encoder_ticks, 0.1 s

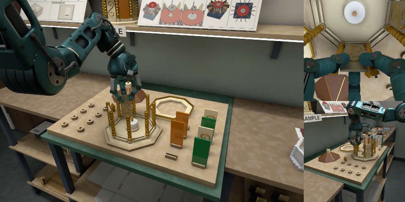R joints 11 12 93 -40 -99 -101, 440 -143 927, 4 0 -100, 15 99 0, 18, tips 0 -17 152, 15 8 152, -15 9 152. Torso joints 811. Base. Camera -156 -240 1242, 87 1 -49, 0 -100 -1
2178,2190,3111,1592,925,898,18,0,-17,152,15,8,152,-15,9,152,811,0,0,2048

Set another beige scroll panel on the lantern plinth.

2180,2196,3143,1588,898,872,18,0,-18,153,14,9,152,-15,9,152,811,0,0,2048
